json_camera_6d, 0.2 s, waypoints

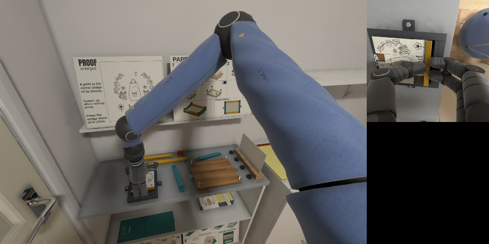R -191 319 688, -1 86 51, 19 50 -84, 4, tips 0 -15 160, 15 12 160, -15 12 161. Base. Head -16 28. Camera 641, 0 -88 -47
{"arm": {"position": [-0.191, 0.319, 0.688], "rotation": [0.981, -0.093, 0.170, 0.194, 0.501, -0.843], "gripper": 0.004, "thumb": [0.000, -0.015, 0.160], "index": [0.015, 0.012, 0.160], "middle": [-0.015, 0.012, 0.161]}, "base": [0.000, 0.000, 0.000], "head": [-0.271, 0.485]}

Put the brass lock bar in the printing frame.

{"arm": {"position": [-0.192, 0.315, 0.687], "rotation": [0.981, -0.094, 0.171, 0.195, 0.502, -0.843], "gripper": 0.000, "thumb": [0.000, -0.006, 0.154], "index": [0.015, 0.006, 0.157], "middle": [-0.015, 0.004, 0.156]}, "base": [0.000, 0.000, 0.000], "head": [-0.271, 0.485]}
